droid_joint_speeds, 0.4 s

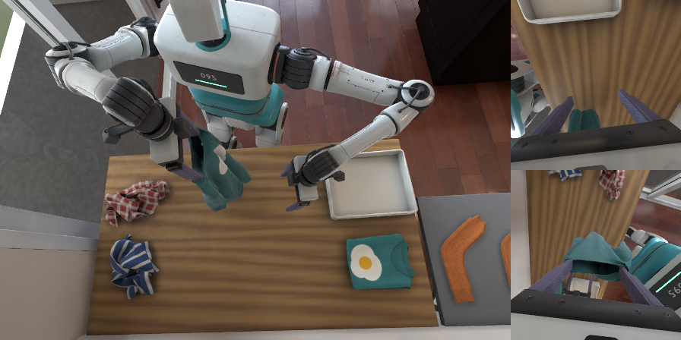R joints 124 2 -81 66 -55 105 -41, 388 60 1267, -6 13 -99, -91 -42 0, 112. L joints 123 89 -123 130 -82 74 -26, 348 297 982, 12 -28 -95, 91 41 0, 110. Torso joints 402. Base. Camera 563 316 1899, -27 -15 -95, -30 95 -7

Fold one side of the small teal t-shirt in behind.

[0.00, -0.01, 0.00, 0.00, 0.00, 0.00, 0.00, 0.12, 0.00, 0.00, 0.00, 0.00, 0.00, 0.00, -0.01, 0.14, 0.000, 0.000, 0.000, 0.021]
